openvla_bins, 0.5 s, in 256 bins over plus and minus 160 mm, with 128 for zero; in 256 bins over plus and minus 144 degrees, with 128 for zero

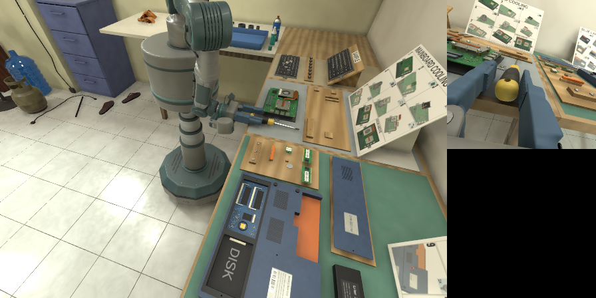R 145 -115 838, 95 27 -15, -30 69 -66, 46. Base. Camera 1360, 2 -70 -72

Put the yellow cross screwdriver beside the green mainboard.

125 122 119 128 128 128 130 128 128 128
